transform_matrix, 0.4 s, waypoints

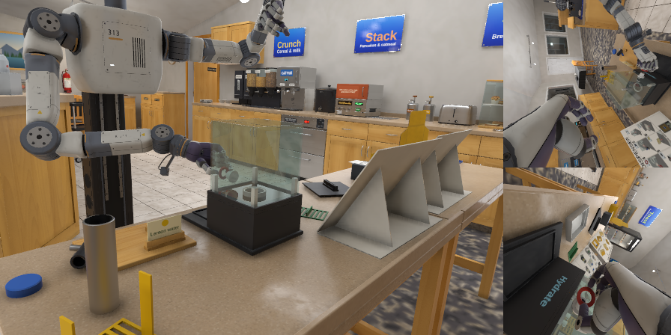R 517 106 925, 95 1 -32, -4 99 -9, 20, tips 17 22 108, 17 69 108, 6 44 67, -10 41 59, -21 40 54. L 498 350 1356, 76 0 -65, 0 100 0, 25, tips 15 -27 124, 24 -67 125, 6 -67 126, -10 -40 66, -21 -39 59. Camera 1266 -517 1174, -70 68 -23, 69 72 4
right matrix: -0.320 -0.042 0.947 0.517 -0.103 0.995 0.009 0.106 -0.942 -0.095 -0.322 0.925; gripper: 0.020; thumb: 0.017 0.022 0.108; index: 0.017 0.069 0.108; middle: 0.006 0.044 0.067; ring: -0.010 0.041 0.059; little: -0.021 0.040 0.054
left matrix: -0.651 -0.003 0.759 0.498 -0.002 1.000 0.002 0.350 -0.759 0.000 -0.651 1.356; gripper: 0.025; thumb: 0.015 -0.027 0.124; index: 0.024 -0.067 0.125; middle: 0.006 -0.067 0.126; ring: -0.010 -0.040 0.066; little: -0.021 -0.039 0.059

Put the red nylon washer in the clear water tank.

right matrix: -0.313 -0.040 0.949 0.533 -0.099 0.995 0.009 0.106 -0.944 -0.091 -0.316 0.926; gripper: 0.005; thumb: 0.016 0.024 0.106; index: 0.018 0.064 0.106; ring: -0.011 0.042 0.059
left matrix: -0.650 -0.002 0.760 0.498 -0.002 1.000 0.001 0.350 -0.760 -0.001 -0.650 1.356; little: -0.021 -0.040 0.059
